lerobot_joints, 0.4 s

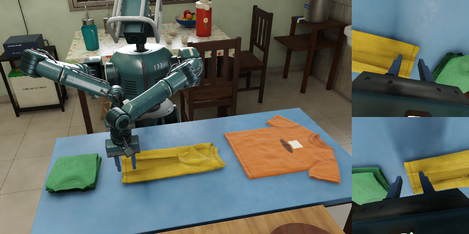R joints 130 34 -124 134 93 -62 93, 350 -124 865, 24 -1 -97, 0 100 -1, 45. L joints 108 -15 -116 53 -54 81 60, 479 -117 866, -7 1 -100, 0 -100 -1, 42. Torso joints 266. Base. Camera 1347 -76 1578, -84 14 -52, 19 98 -4
{"right_j1.pos": 129.8, "right_j2.pos": 33.6, "right_j3.pos": -124.4, "right_j4.pos": 134.3, "right_j5.pos": 93.2, "right_j6.pos": -62.3, "right_j7.pos": 92.9, "right_grip.pos": 41, "left_j1.pos": 108.3, "left_j2.pos": -15.5, "left_j3.pos": -116.0, "left_j4.pos": 52.6, "left_j5.pos": -53.5, "left_j6.pos": 80.5, "left_j7.pos": 60.0, "left_grip.pos": 38, "t1.pos": 266.1, "forward.pos": 0.0, "left.pos": 0.0, "turn_left.pos": 0.0}

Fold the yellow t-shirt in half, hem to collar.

{"right_j1.pos": 126.7, "right_j2.pos": 31.1, "right_j3.pos": -127.4, "right_j4.pos": 134.0, "right_j5.pos": 87.8, "right_j6.pos": -59.4, "right_j7.pos": 96.5, "right_grip.pos": 41, "left_j1.pos": 105.5, "left_j2.pos": -16.0, "left_j3.pos": -117.5, "left_j4.pos": 52.7, "left_j5.pos": -54.8, "left_j6.pos": 78.0, "left_j7.pos": 60.2, "left_grip.pos": 38, "t1.pos": 264.7, "forward.pos": 0.1, "left.pos": 0.0, "turn_left.pos": 0.0}
